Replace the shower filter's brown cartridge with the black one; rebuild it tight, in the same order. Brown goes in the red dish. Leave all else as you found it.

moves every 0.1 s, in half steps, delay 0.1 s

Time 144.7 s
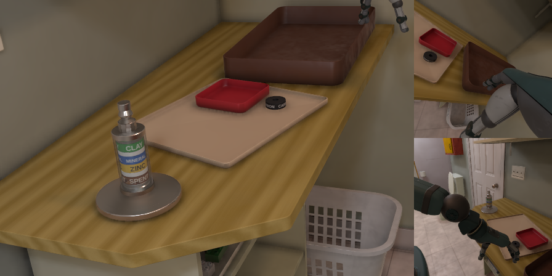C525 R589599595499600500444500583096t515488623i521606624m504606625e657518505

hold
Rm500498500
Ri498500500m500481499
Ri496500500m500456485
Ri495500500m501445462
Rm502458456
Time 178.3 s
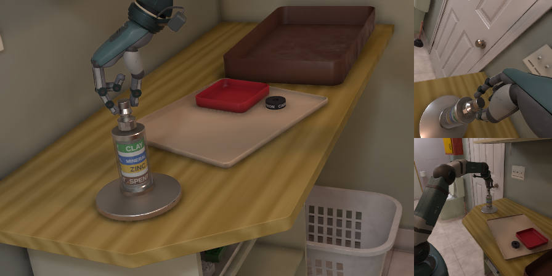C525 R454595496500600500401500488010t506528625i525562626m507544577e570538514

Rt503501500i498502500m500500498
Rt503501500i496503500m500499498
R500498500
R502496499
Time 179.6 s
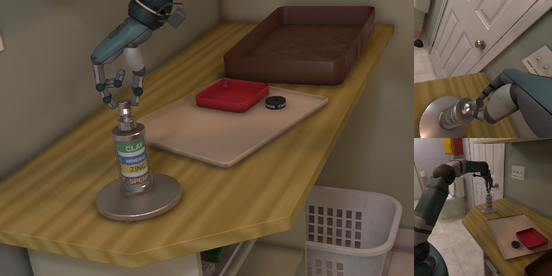C525 R454593496500600500401500488009t515529625i515563626m507543574e570538514

Rt501506498i501494498m500500499
Rt501512497i501489496m500500497
Rt501519494i502484493
Rm500500497
Ri503484494m500500497
Rt502517495m500500497
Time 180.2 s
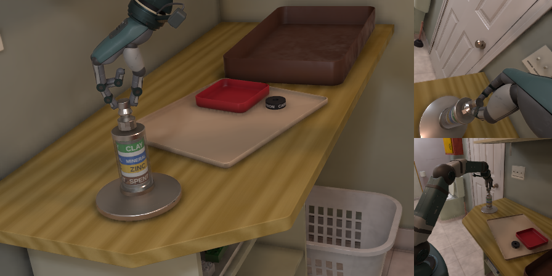C525 R454594496500600500401500488007t515530624i515561625m507543572e570538514

Rm500500497
Rt501513496i502487496m500500501
Rt500504499i500497499m500500503
Rt500495500i500505500m500500504
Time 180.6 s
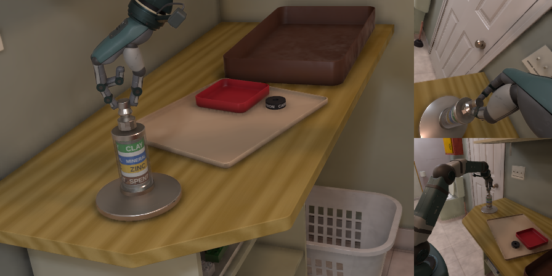C525 R454594496500600500401500488008t515530624i516561625m507543569e570538514

Rm500500503
Ri500503500m500501503
Rt501499500i499501500
Rm500501502
Rt501502500i499498500
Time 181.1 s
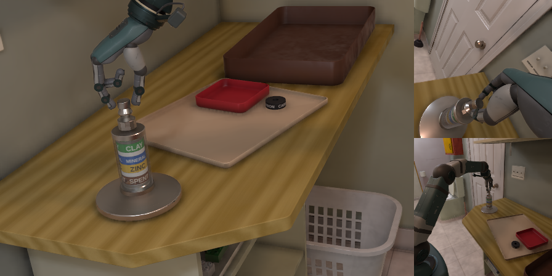C525 R454593496500600500401500488014t515525624i515565625m507544574e570538514

Rt501507499i501493499m500500502
Rt501514497i502487497
Rt501516496i502485496
Rt497514497i502486496
Rt497514497i503486496
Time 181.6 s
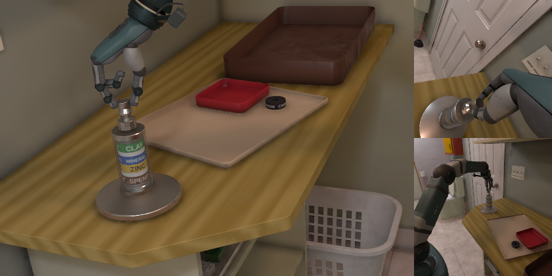C525 R454593496500600500401500488008t516529624i515561625m507544576e570538514

Rt497515496m499500501
Rt497516496i504485495
Ri504485495
Rt499517496i504484495
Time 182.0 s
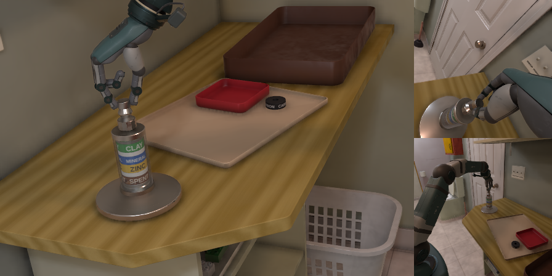C525 R454593496500600500401500488007t512530624i518561626m506544577e570538514

Rt500518497
Ri500484495
hold
Rt496502500i503498500
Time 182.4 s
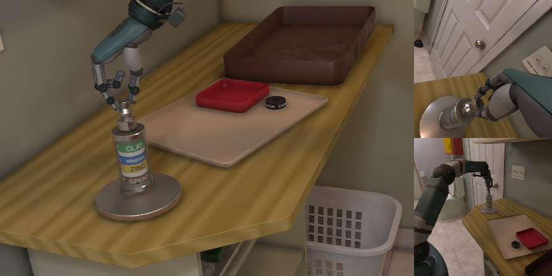C525 R454593496500600500401500488002t505534625i525558626m506544577e571538514

Rt495499500i504501500
R500502500t496498500i503502500
Rt501495500i498505500
Rt509492500i492507500
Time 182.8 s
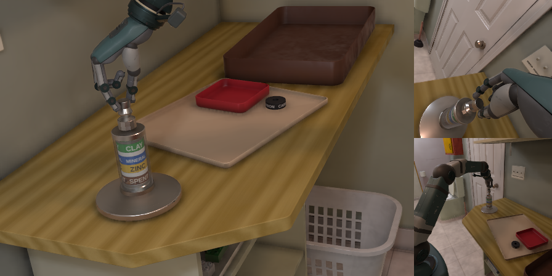C525 R454594496500600500401500488002t500534625i530558626m506544577e570538514

Rt514492500i487507500
Rt513496500i489503500
Rt508502499i494497499
Rt504511498i499489498
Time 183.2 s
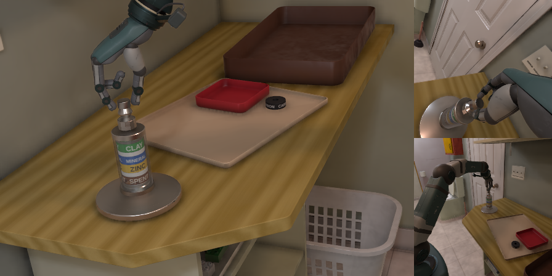C525 R454593496500600500401500488013t513526625i518565626m506544577e571538514

Rt501516496i501484496
Rt498515497i502485496
hold
Rt497514496
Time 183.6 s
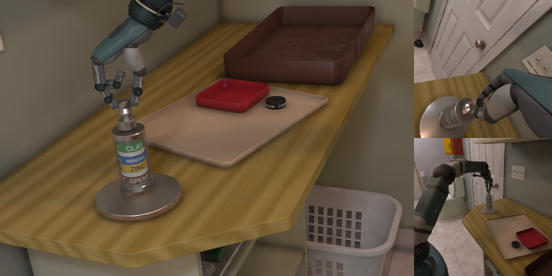C525 R454593496500600500401500488008t515530624i516561626m506544577e571538514

Rt498515496i504485495
Rt498516496
Rt498517496i504484495
Rt499517497i502484495
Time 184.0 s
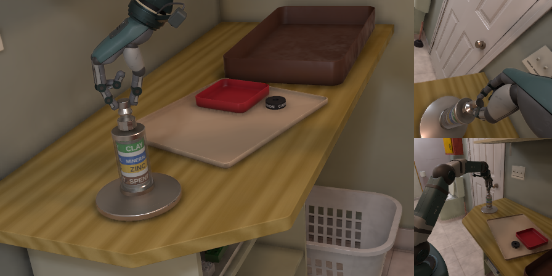C525 R454593496500600500401500488007t511531624i520561626m506544577e571538514

Rt501517497i501484495
Rt503517497i499484495
Rt497503500i502497500
Rt495500500i503500500
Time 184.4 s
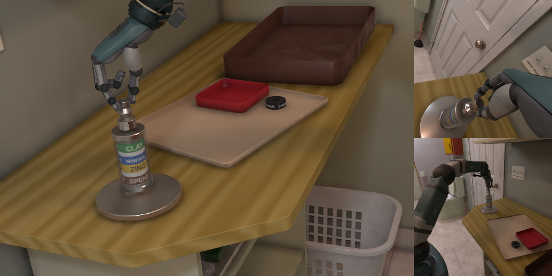C525 R454593496500600500401500488001t505534625i527557626m506544577e571538514

Rt495498500i503502500
Rt499496499i500504499
Rt506493500i494507500
Rt512492500i488507500
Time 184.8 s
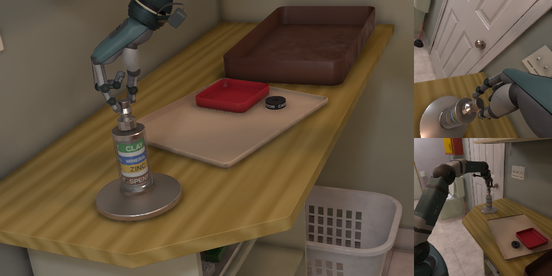C525 R454594496500600500401500488003t500533625i530558626m506544577e571538514

Rt514494500i487505500
Rt510500499i491500499
Rt505508498i497492498
Rt502514497i501486497
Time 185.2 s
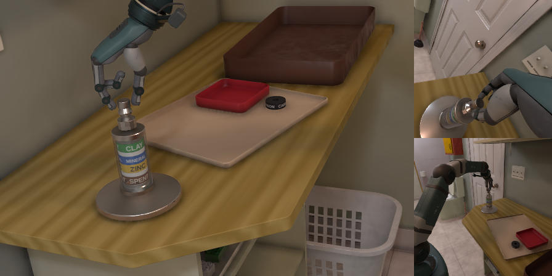C525 R454594496500600500401500488013t514527624i516565625m506544577e571538514

Rt501515497i502485497
Rt498514497i502486496
Ri503486496
Rt498515496i504485495
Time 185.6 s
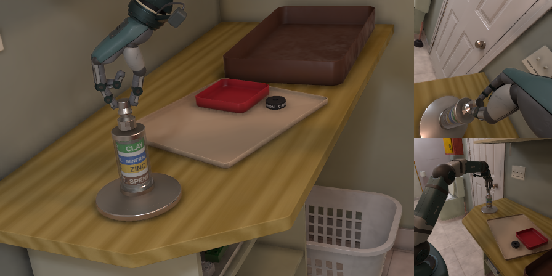C525 R454593496500600500401500488008t515530624i515561626m506544577e571538514

Rt497516496
Rt498516497i504485495
Rt499517497i503484495
Rt500517497i502484495
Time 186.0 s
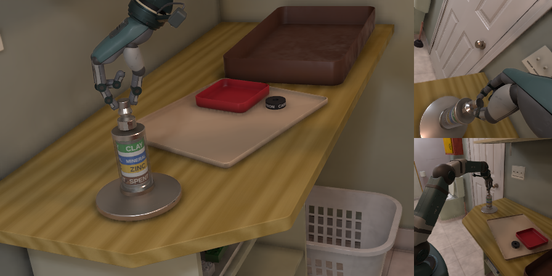C525 R454593496500600500401500488007t510531624i520561626m506544577e571538514

Rt502517497i500484495
Ri498484495
Rt496501500i503499500
Rt495497500i504502499
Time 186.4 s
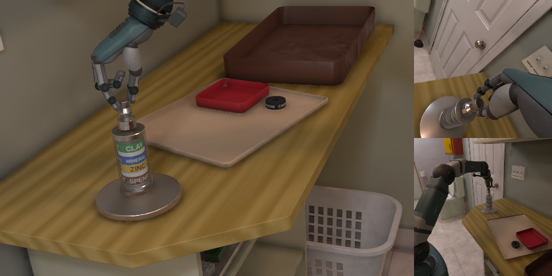C525 R454593496500600500401500488000t504536624i527557626m506544577e571538514

Rt497495500i502503499
Rt503493500i497506500
Rt510492500i490507500
Rt514493500i486506500
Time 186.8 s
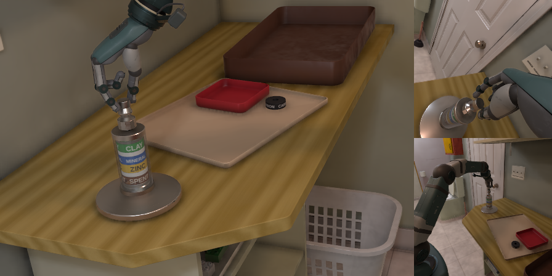C525 R454594496500600500401500488005t501532624i529560625m506544577e571538514

Rt512497500i489502500
Rt507504499i495495499
Rt503512498i500488498
Rt501516497i502484497
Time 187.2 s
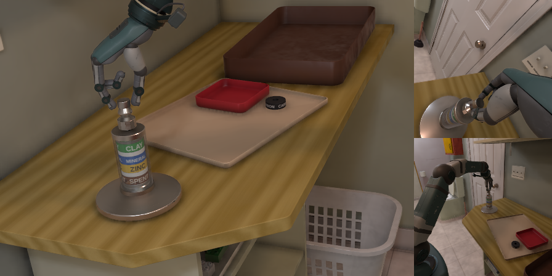C525 R454593496500600500401500488012t515527624i516564625m506544577e571538514

Rt498514497i502485496
hold
Rt497515496i503485495
Ri504485495
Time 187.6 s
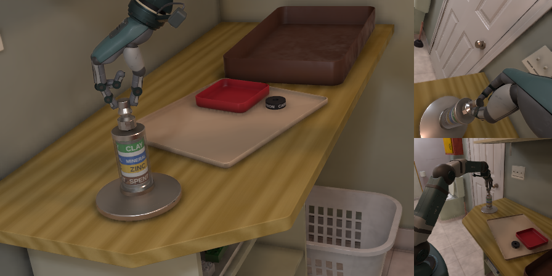C525 R454593496500600500401500488008t515530625i515561626m506544577e571538514

Rt497516496i505485495
Rt498517497i504484495
Rt499518497
Ri500484495
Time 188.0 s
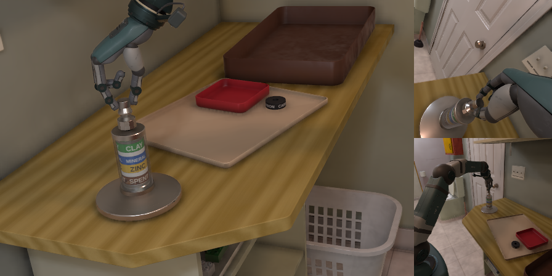C525 R454593496500600500401500488006t509531625i522560626m506544577e571538514

Rt503517497i499484495
Rt496503499i504497499
Rt495500499i505500499
Rt495498499i504501499
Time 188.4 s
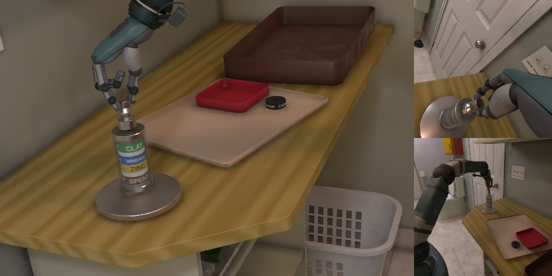C525 R454593496500600500401500488001t504535625i526557626m506544577e571538514

Rt500495500i500504500
Rt507493500i493507500
Rt513493500i487507500
Rt514495500i487505500
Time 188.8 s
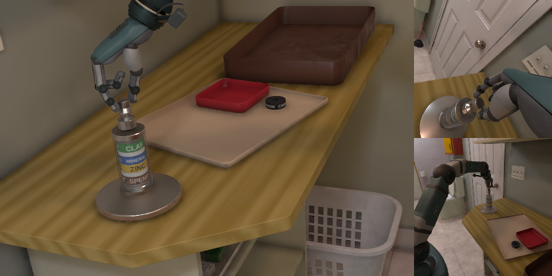C525 R454594496500600500401500488007t502531624i528561625m506544577e571538514

Rt509501500i492498500
Rt504509498i498491498
Rt502515497i502484497
Rt498515497i502485496
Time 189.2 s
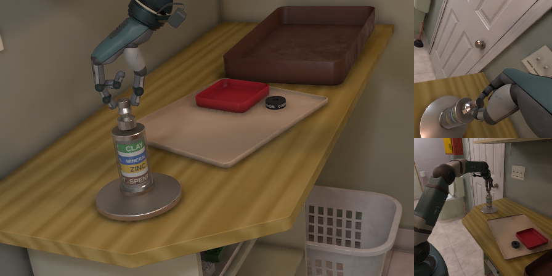C525 R454593496500600500401500488012t515528624i515564625m506544577e571538514

hold
Ri503486495
Rt498515496i504485495
Rt498516496
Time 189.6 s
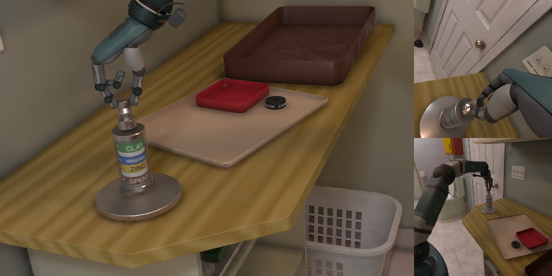C525 R454593496500600500401500488008t514530625i516561626m506544577e571538514

Rt498517496i504485495
Rt499517497i503484495
Rt500517497i502484495
Rt502517497i499484495
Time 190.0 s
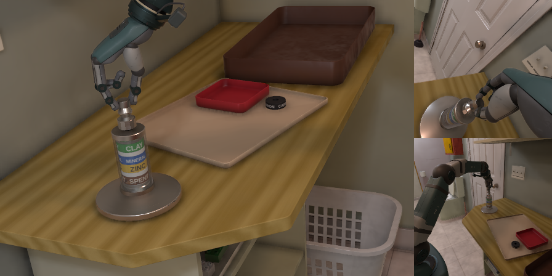C525 R454593496500600500401500488005t508532624i523560626m506544577e571538514

Rt497503500i503497500
Rt496500500i504499500
Rt495499500i504501500
Rt498497499i501502499
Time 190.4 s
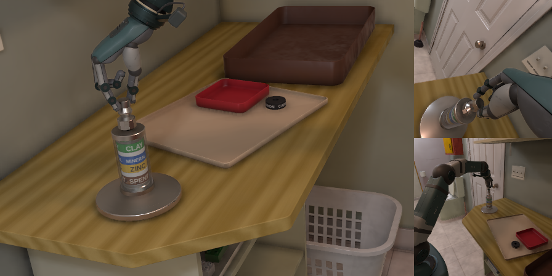C525 R454593496500600500401500488002t503534625i527558626m506544577e571538514

Rt504494500i495506500
Rt511492500i489507500
Rt515493500i487506500
Rt512498499i491501499
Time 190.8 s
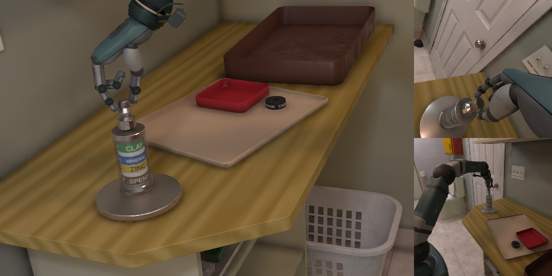C525 R454594496500600500401500488009t505529625i524563626m506544577e571538514

Rt506506499i496494499
Rt502513497i500487497
Rt501516497i502485496
Rt497514497i502485496
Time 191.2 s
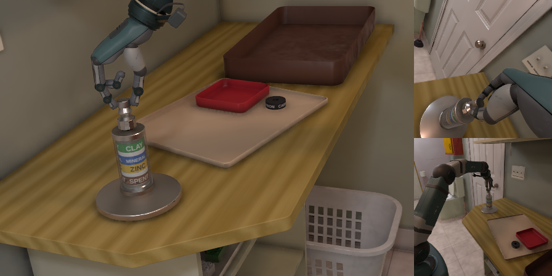C525 R454593496500600500401500488009t516529624i515562625m506544577e571538514

Ri503486496
Rt497515496
Rt497515496i504485495
Rt498516496i504485495
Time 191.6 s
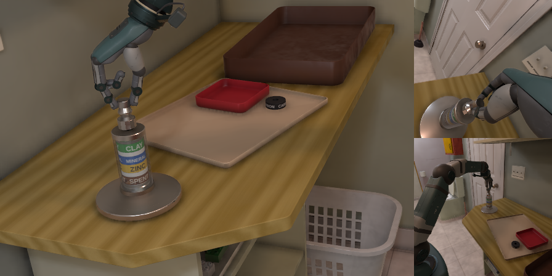C525 R454593496500600500401500488008t513530625i517561626m506544577e571538514

Rt499517497i504484495
Rt500517497i502484495
Rt501517497i500484495
Rt503517497i498484495
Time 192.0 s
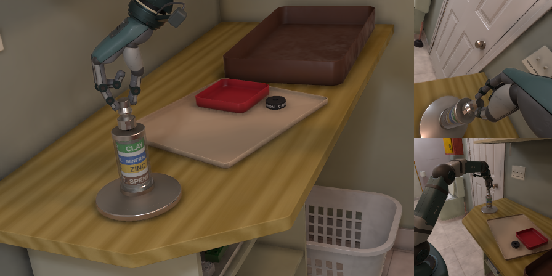C525 R454593496500600500401500488004t507533625i524559626m506544577e571538514

Rt496502500i503498500
Rt495499500i504501500
Rt496497500i503502500
Rt501495500i498505500
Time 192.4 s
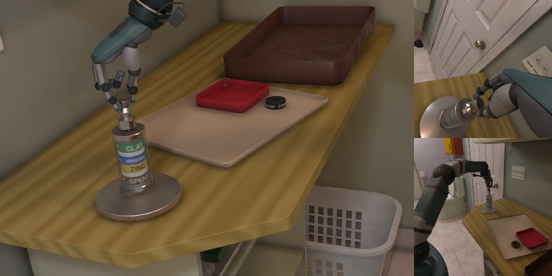C525 R454593496500600500401500488001t502535625i529557626m506544577e571538514

Rt508492500i491507500
Rt514493500i487507500
Rt513496499i488503499
Rt508502499i494497499
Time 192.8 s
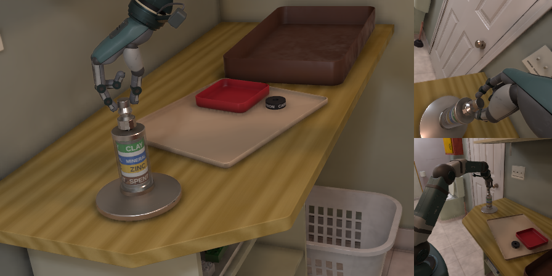C525 R454594496500600500401500488011t508528625i522564626m506544577e571538514

Rt504510498i499489498
Rt502515497i502485497
Rt498514497i502485496
hold
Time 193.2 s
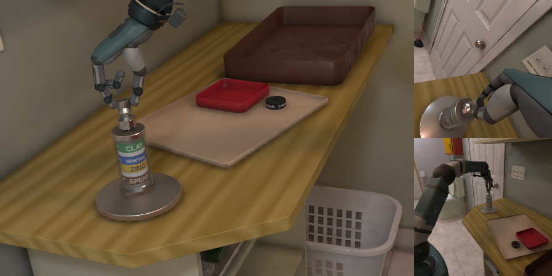C525 R454593496500600500401500488008t516530624i516561626m506544577e571538514

Rt497514496i503486495
Rt498515496i504485495
Rt497516496i504485495
Rt498517497i503485495
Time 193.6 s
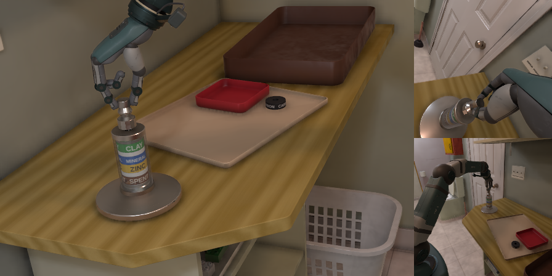C525 R454593496500600500401500488008t513530624i517561626m506544577e571538514

Rt499517497i502484495
Rt501517497i501484495
Rt503517497i500484495
Rt496503500i503496500
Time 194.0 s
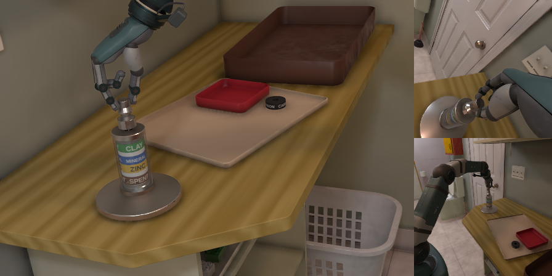C525 R454593496500600500401500488004t506533625i524559626m506544577e571538514

Rt495500500i504499500
Rt495498500i504501499
Rt499496500i500503499
Rt506493500i495507500
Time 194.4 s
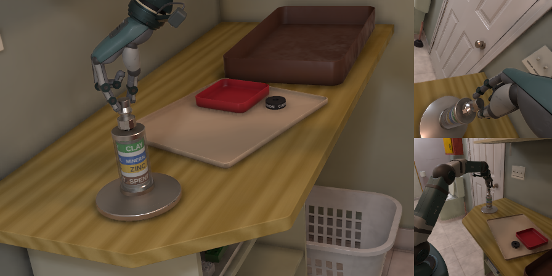C525 R454593496500600500401500488002t501534625i529557626m506544577e571538514

Rt512493500i488508500
Rt514494500i487506500
Rt510500499i491500499
Rt505507498i497492498
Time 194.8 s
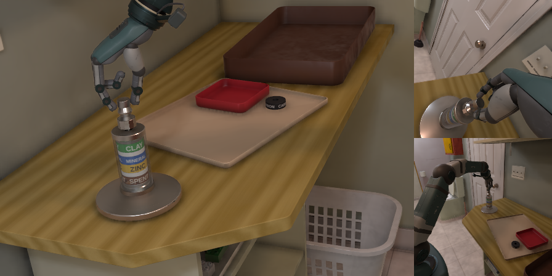C525 R454594496500600500401500488013t511527625i519565626m506544577e571538514

Rt502514497i501485497
Rt501515497i502485497
Rt498514497i502486496
Ri503486495
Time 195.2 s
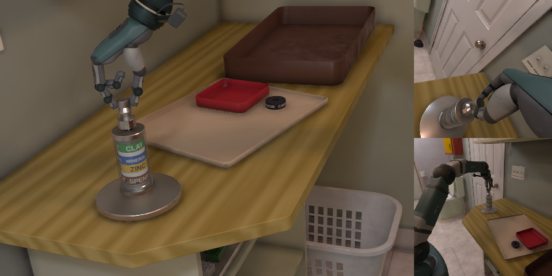C525 R454593496500600500401500488008t515530624i516561625m506544577e571538514

Rt497515496i503485495
Rt498516496i504485495
Rt498517496
Ri503484495
